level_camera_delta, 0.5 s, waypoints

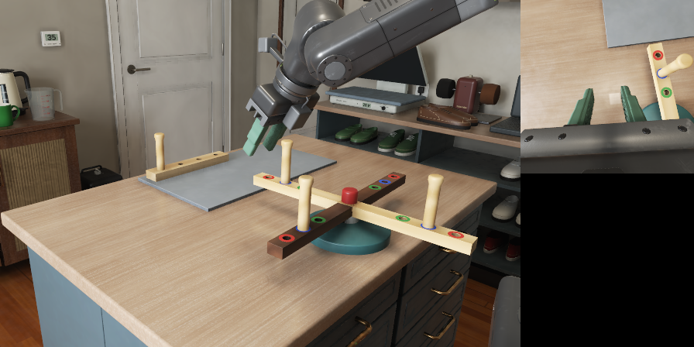R 6 216 760, -37 85 37, 71 0 71, 38. Base. Camera 397, 1 33 94, 100 -3 0

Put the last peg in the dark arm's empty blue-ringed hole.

R379525650501509500500 B500500500
